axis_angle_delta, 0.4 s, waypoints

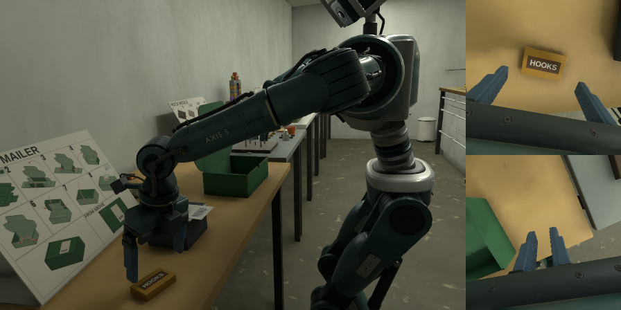R 422 -240 134, 20 -5 -98, -22 -98 0, 20. L 400 609 67, 19 -6 -98, -27 -96 0, 101. Base. Camera 57 1056 393, 36 -90 -24, -93 -35 -6

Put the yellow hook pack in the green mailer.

right position: -0.2 0.0 0.1
left position: -0.2 -0.1 -0.1
base: 0.0 0.0 0.0
